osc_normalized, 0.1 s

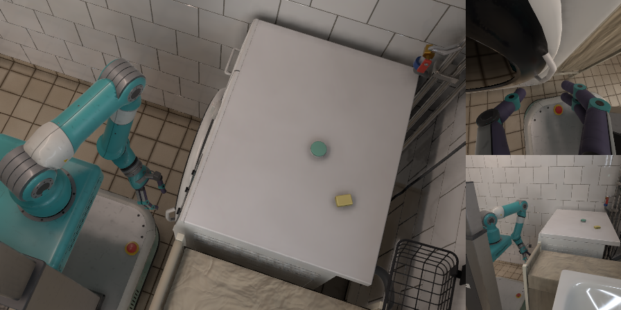R 196 -228 532, -26 -61 -75, -96 12 24, 47, tips 0 -31 122, 10 31 123, -10 31 123. Camera -184 -498 2067, 36 6 -93, 31 -95 6

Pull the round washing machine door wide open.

[-0.024, 0.000, -0.013, -0.038, 0.031, -0.001, 0.09, 0.000, 0.000, 0.000, 0.000, 0.000, 0.000, 0.000, 0.000, 0.000]
